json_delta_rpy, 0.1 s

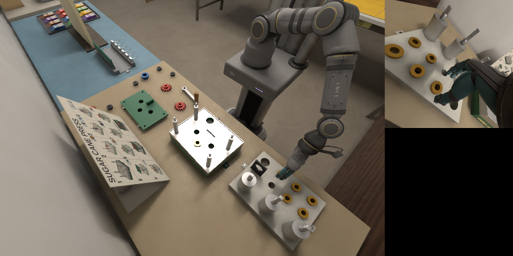R 392 405 67, 0 -1 -100, 100 -9 0, 59, tips 13 4 105, 18 75 105, 4 75 105. Base. Camera 805 326 718, -38 -40 -83, -72 70 -1

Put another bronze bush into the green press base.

{"arm": {"position": {"x": -0.3, "y": 0.5, "z": -2.4}, "grip": 0.71, "thumb": {"thumb_x": -0.1, "thumb_y": 2.8, "thumb_z": -0.2}, "index": {"index_x": -0.1, "index_y": -2.5, "index_z": 0.0}, "middle": {"middle_x": 0.0, "middle_y": -2.9, "middle_z": -0.2}}}
